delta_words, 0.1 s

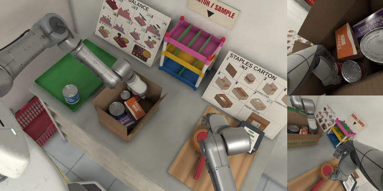R 304 902 370, 0 100 0, 2 0 100, 59, tips 12 13 134, 25 88 136, 7 89 136, -12 89 131. L 35 1137 679, -5 95 32, -86 -21 47, 31, tips 13 -17 134, 16 -79 135, 7 -49 68, -11 -46 60. Base. Camera 2024, 6 86 51, 100 -6 0

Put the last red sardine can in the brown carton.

R right 0 tipaway 0 open 1t500500500i500500500r500500500 L down 1 open 1t500501500i500499500m500500500r500500500 B500500500
